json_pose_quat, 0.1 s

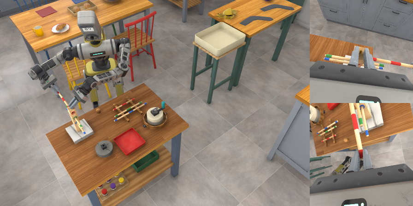R 376 -322 1017, 36 44 -82, 38 -87 -31, 11. L 578 -228 1060, 33 -78 -54, -92 -39 0, 14. Base. Camera 1860 61 2349, -66 14 -73, 24 97 -3
{"right": {"position": [0.376, -0.322, 1.017], "rotation": [0.199, -0.942, -0.152, -0.221], "gripper": 0.011}, "left": {"position": [0.578, -0.228, 1.060], "rotation": [0.265, 0.732, -0.483, 0.401], "gripper": 0.014}, "base": [0.000, 0.000, 0.000]}

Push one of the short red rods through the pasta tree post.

{"right": {"position": [0.385, -0.318, 1.017], "rotation": [0.200, -0.942, -0.153, -0.221], "gripper": 0.000}, "left": {"position": [0.580, -0.227, 1.049], "rotation": [0.259, 0.738, -0.486, 0.391]}}
